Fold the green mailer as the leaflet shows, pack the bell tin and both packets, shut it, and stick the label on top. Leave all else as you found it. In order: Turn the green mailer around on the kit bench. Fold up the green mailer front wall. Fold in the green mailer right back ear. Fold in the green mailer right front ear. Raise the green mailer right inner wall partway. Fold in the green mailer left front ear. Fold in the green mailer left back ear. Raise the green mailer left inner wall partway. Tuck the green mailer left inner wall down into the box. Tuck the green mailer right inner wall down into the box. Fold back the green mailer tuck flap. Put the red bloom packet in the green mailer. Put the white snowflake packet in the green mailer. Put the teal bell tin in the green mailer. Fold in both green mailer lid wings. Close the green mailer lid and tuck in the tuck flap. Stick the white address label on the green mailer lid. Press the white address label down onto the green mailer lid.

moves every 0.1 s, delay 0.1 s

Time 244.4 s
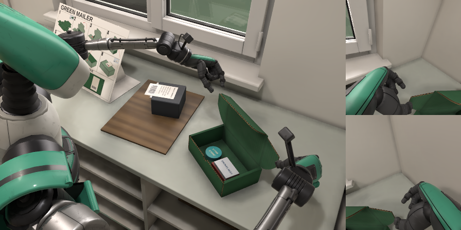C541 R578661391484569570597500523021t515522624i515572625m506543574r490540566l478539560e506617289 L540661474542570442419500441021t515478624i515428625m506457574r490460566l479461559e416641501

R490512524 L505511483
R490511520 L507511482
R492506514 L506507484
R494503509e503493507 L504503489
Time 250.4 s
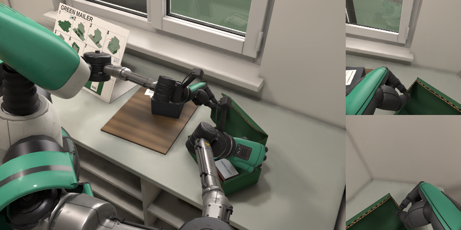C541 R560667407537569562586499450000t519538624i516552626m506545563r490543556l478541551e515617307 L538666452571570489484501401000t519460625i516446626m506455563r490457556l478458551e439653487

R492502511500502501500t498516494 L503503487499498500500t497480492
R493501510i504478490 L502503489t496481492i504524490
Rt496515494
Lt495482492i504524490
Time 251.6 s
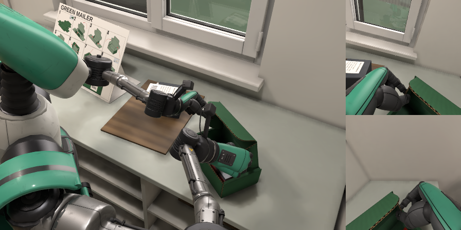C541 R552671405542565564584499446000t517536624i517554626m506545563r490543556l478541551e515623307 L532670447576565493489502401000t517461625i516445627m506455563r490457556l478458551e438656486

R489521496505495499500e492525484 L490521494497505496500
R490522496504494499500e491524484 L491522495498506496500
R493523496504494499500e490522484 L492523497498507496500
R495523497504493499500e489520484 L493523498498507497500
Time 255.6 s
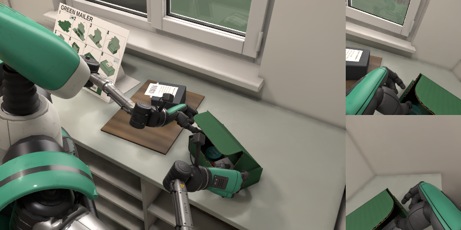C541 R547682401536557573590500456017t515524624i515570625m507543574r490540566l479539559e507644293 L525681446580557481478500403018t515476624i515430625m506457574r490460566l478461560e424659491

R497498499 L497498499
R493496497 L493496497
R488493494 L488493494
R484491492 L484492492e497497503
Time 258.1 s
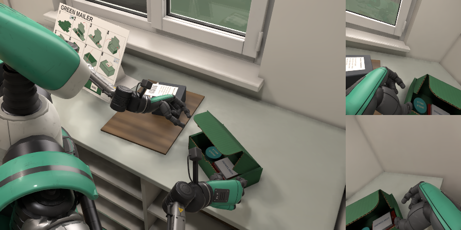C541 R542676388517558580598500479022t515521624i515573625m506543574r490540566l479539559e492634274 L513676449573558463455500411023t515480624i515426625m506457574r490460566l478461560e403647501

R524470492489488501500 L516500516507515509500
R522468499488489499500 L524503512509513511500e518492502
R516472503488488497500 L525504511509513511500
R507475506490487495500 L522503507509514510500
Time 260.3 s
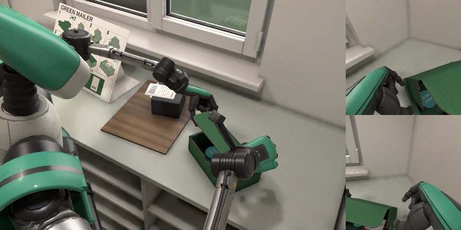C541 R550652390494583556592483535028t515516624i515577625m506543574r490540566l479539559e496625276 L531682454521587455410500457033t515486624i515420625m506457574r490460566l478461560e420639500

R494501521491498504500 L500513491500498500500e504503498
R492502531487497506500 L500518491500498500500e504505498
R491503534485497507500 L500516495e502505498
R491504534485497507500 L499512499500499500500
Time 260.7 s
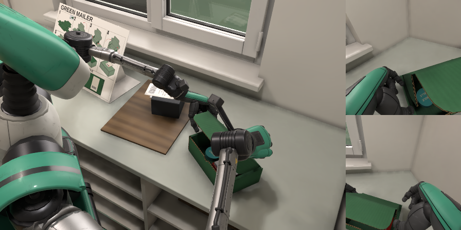C541 R547654401486590541591496540028t515516624i515577625m506543574r490540566l479539559e507623289 L531687451523586455411500455033t515487624i515421625m506457574r490460566l478461560e421641500

R490503534485496506500 Li500499501
R491505534485496506500 L500508499
R492504534485496506500 Lt498501501i499499501
R492504534486497506500e513487553
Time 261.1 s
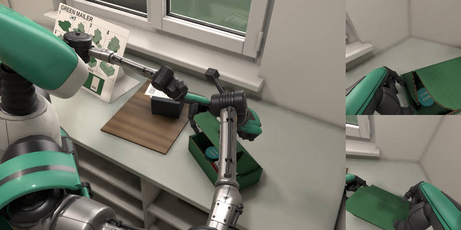C541 R542655414475595519589514544028t515516624i515577625m506543574r490540566l479539559e516619310 L531687452524586455411501454033t516487624i515421625m506457574r490460566l478461560e421641500

R492504534486497506500e509488555
R494503526489497505500e504490542 Li499497500
R498502513e501495521
R501500502499500500500e500499504 Lt497501500i499496500
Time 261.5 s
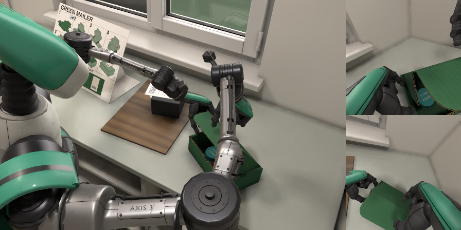C541 R539656424469595504586527544028t515516624i515577625m506543574r490540566l479539559e518615327 L531687452523586455411500455032t516487625i515422626m506457574r490460566l478461560e421641500

hold
hold
R500511500501500499500 Li499496500
R498522499501500497500 Lt497501499
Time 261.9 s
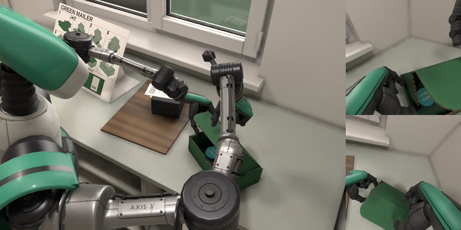C541 R539657424469595504586526544028t515516624i515577625m506543574r490540566l479539559e519616327 L531687452523586455411500455032t516486625i515421626m506457574r490460566l478461560e421641500

R497524497503500494500
R495519496505500490500 Li499495500
R492517495507500486500 Lt497501500
R491516495508500484500
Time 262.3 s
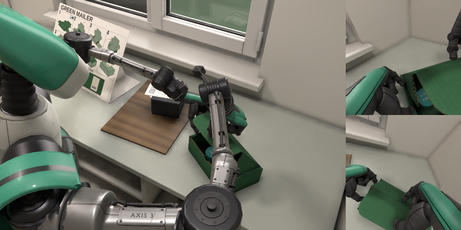C541 R537666423480598509588514545029t515516624i515577625m506543574r490540566l479539559e519619322 L531687452524586455411501455033t515486624i515421625m506457574r490460566l478461560e421641500

R490515495509500484500e497506481
R491516495509500484500 Lt497502500i500495500
R495514497509500484500
R499512499508500485500t500501500
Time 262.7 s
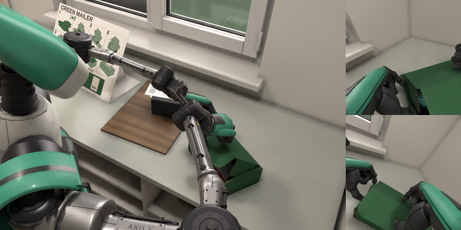C541 R533672421504598522588486546029t515516624i515577625m506543574r490540566l479539559e517623314 L531687452524586455411501455033t515486624i515420625m506457574r490460566l478461560e421641500

R503510502506500488500 Li500494500
R506509503504500491500
R508509504
R509510504t501502500 Lt497503501
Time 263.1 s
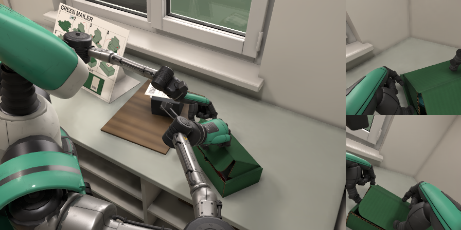C541 R535676422519594529584469544030t514515624i515577625m506543574r490540566l479539559e517628312 L530687452523586455411500454033t515486624i515419625m506457574r490460566l478461560e421641500

R511510505500501501500
R511510505499501502500t501503500e502499506
R506513502502500496500 Lt498500500i499500500
R499515499506500488500t503506500 Lt502491499i500508500m500500499r500500499l501500499
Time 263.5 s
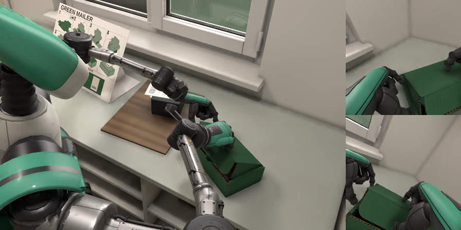C541 R537679423519594529585470544032t513513624i515577625m507543573r490540566l479539559e517628314 L531687452524586456411501454038t513489625i515415625m506457574r490460566l478461560e421641500

R494515496508501484500 Lt503481497i501518499m500500497r500500497l501500497
R492513496508501484500t504507500m499500501 Lt503473494i502528496
R495508498506500490500t504507500 Lt502482496i502525496m500500497r500500497l501500497
Rt504507500 Lt499514502i499496501m500500503r500500502l500500502
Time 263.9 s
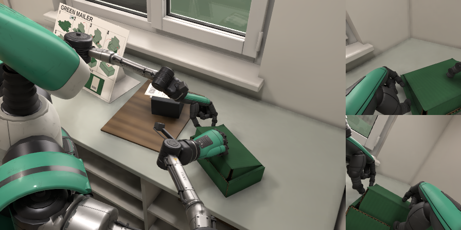C541 R535684422537585538576449540031t514515624i515577625m506544575r490540566l479539559e516636312 L531688452524586456411502454009t516467621i516431624m506457571r490460563l479461557e421642500

R501501500t503507500 Lt499522504i498481503m500500502r500500502l500500502
Lt499521503i497476503
Rt499500500m501500500 Li498481501m500500501r500499502l500500501
Rt498496500 Lt500503500i499494500l500500501
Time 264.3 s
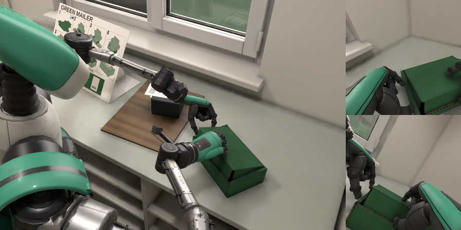C541 R535684422538584540575447539024t517521625i515577625m506543575r490540566l479539559e516637311 L531689451523587455411500455036t515487624i514415625m506457573r490460565l479461559e421642500

Rt498495500 Li500504500r500500501
R501500500 Li501507500
hold
hold
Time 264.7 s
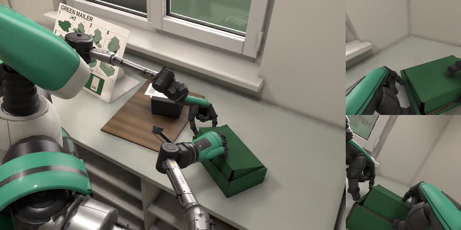C541 R535684422538584540576447539029t515516625i515577625m507543575r490540566l479539559e516637311 L531689451522587455411500455034t514487624i515419625m506457574r490460566l479461559e421642500

Li500501500
hold
R500501500498500504500m499500500
R501501500494500511500e502487502
R501501499491500516500
R498502498490500518500i500499501
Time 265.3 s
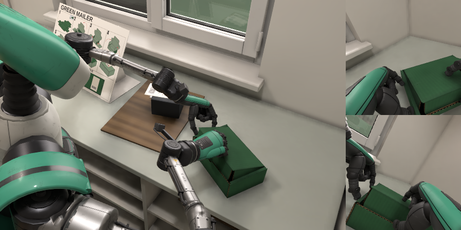C541 R535684422530589535580457541030t515516625i515578625m506543574r490540566l479539559e517633312 L531689451523587455411500455034t514487624i515420625m506457574r490460566l479461559e421642499

R496504497491500518500
R496503498491500518500i500497500
R496504498491500517500
R496505498492500516500i500495500e502491508
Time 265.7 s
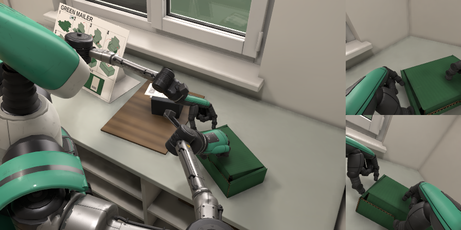C541 R533685421509597524587481545031t515516625i515581626m506543574r490540566l479539559e517630313 L531689451522587455411500455034t515487624i515420625m506457574r490460566l479461559e421642499

R497506498493500514500i500495500e502493507
R498505499494500511500i500495500e502496507
R498505500496500508500i500495499e501499505
hold
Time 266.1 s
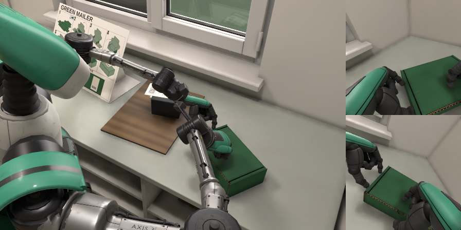C541 R531687420489598514589503546030t515516625i515578626m506543574r490540566l479539559e518627316 L531689451522587455411500455034t515487624i515420625m506457574r490460566l479461559e421642499

hold
hold
Ri500499500
R502490499500499500500t500505500i500495500 L497486505t500495500i500505500
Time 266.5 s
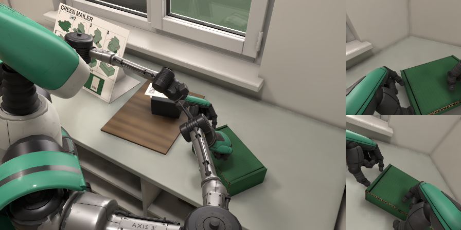C541 R531688420486598512589507546028t515516625i515575625m506543574r490540566l479539559e518627317 L531689451522587455411500455034t515487624i515420625m506457574r490460566l479461559e421642499

R505471496500496499500i500496500 L493463514
R510464491501490497500t500505500i500496500 L489453521501507502500i500505500
R517475485501483496500t500505500i500497500 L486462522501518504500t500496500i500505500
R523487482500478496500 L486477520501527506500
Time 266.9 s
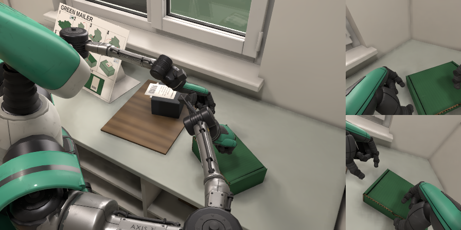C541 R534678417488599512584504555021t515521625i515571625m506543574r490540566l479539559e516623310 L527675458518587455408499461027t515483624i515425626m506457574r490460566l479461559e416635502

R525492481501477495500t501513497i501488497m501500498r500500498l500500499 L488489517501531507500t501500500i500501500
R525493481501477495500t500503500i500498500m501500500r500500499l500500501 L489495514501533508500t501495500i501507499m500500499r500500499l500500499
R524493480501477495500t501510498i501491498m500500498r500500498l500500499e493499482 L488497512501533507500t500499500i500501500m500499500r500499500l501500500
R524492480501477495500t499495501i499506501m500500501r500500501l500500501 L487496512502533506500t500497500i500504500
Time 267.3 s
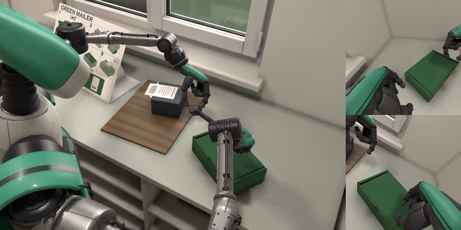C541 R543674410490599509564499577009t516530623i516564624m506543573r490540565l479539559e514624303 L521671464492589455401490498023t515481624i515428625m506457574r490460566l478461559e418634502

R524492480501476495500 L487497512503533506500t499500500i499497500m500500501l500500501
R524493480501476495500 L488497511504533506500e529494490
R524493480501477495500 L487498511505533506500r500501500
R524492480501477494500 L486498511506532506500i500499500
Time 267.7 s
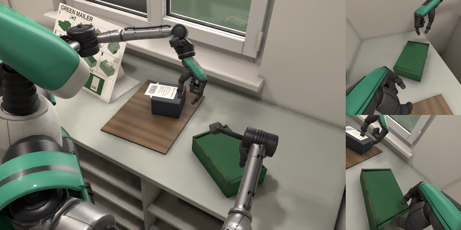C541 R555671401495600508531494595016t515525624i515569625m506543574r490540566l478539560e512625299 L514670470462588472415479549021t515479624i515428625m506457574r490459566l478461560e431633497

R523492481501476494500 L486499510507532505500
R517494485501481496500 L486498510507532504500
R508497493 L485498510507533503500
L484498511508533502500e511491494
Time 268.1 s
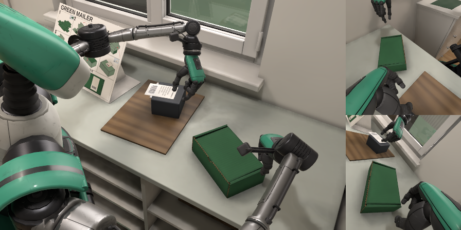C541 R564668394499600509503491600016t515525624i515569625m506543574r490540566l478539560e513627301 L508669475451587497443470577021t515479624i515428625m506457575r490460566l478461560e438631494

L484498510508532501500e506491497
L483498510508532501500e501488500
R500500500 L483498510508532500500e495482503
L483498511508532499500e489479506
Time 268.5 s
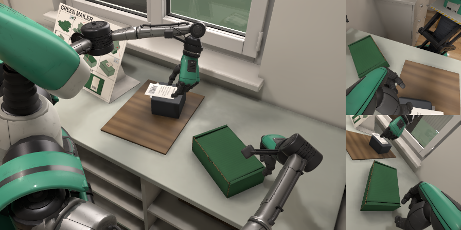C541 R564668394500600509502491600016t515525624i515569625m506543574r490540566l478539560e513627301 L502668480456585530484460590021t515479624i515428625m506457575r490460566l478461560e441627493

L482498511507532498500e487479507
L481499512507532498500e482486509
L481497512506531497500e478487510
L481499512506531496500e473488511
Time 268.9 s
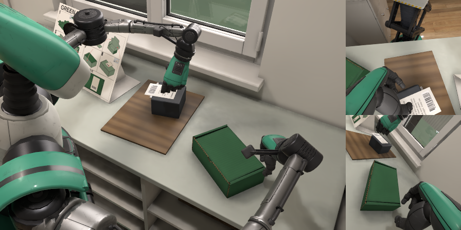C541 R564668394500600509502491600016t515525624i515569625m506543574r490540566l478539560e513628301 L494668487482580558530449580021t515479624i515428625m506457575r490460566l478461560e432618497

L481498512505532495500e470491511
L480498513505532495500
L480498514504531495500
L481498514503531494500
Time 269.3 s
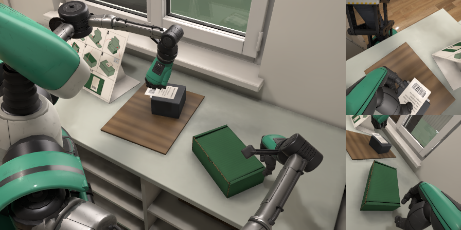C541 R564668394500600509502491600016t515525624i515569625m506543574r490540566l478539560e513627301 L488667492513575564556441558021t515479624i515428625m506457575r490460566l478461560e421616501

L481498515503531494500
L481499515502532494500
L481499515501532493500
L481499516501532492500
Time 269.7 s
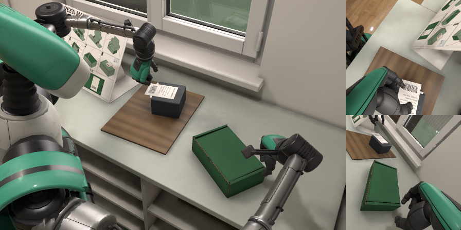C541 R564668394500600509502491600016t515525624i515569625m506543574r490540566l478539560e513627301 L481666499552569550570432521021t515479624i515428625m506457575r490460566l478461560e394620504

L482499517501532493500
L486510515500528494500
L492528511500522495500
L497530506500515497500
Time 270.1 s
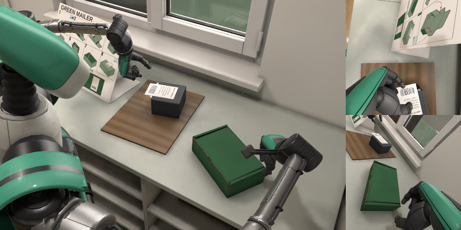C541 R564668394500600509502491600016t515525624i515569625m506543574r490540566l478539560e513627301 L475667504574563526566425493021t515479624i515428625m506457575r490460566l478461560e376625500

L499516502
hold
L500500500500500500500
hold
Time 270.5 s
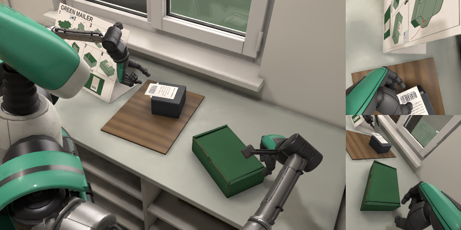C541 R564668394500600509502491600016t515525624i515569625m506543574r490540566l478539560e513627301 L475675505578560515562423484021t515479624i515428625m506457575r490460566l478461560e371627498

L500500500
hold
hold
R499499499
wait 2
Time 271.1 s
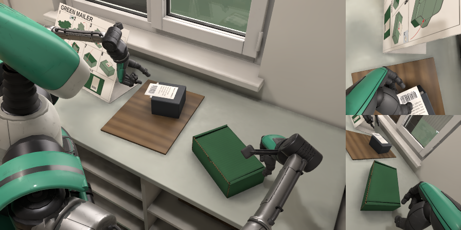C541 R564668393500600509502491600016t515525624i515569625m506543574r490540566l478539560e513627301 L475675505578560516562423484021t515479624i515428625m506457575r490460566l478461560e371627498

hold
L504510499
L508520499500501500500
L510522499500502500500
L510518498
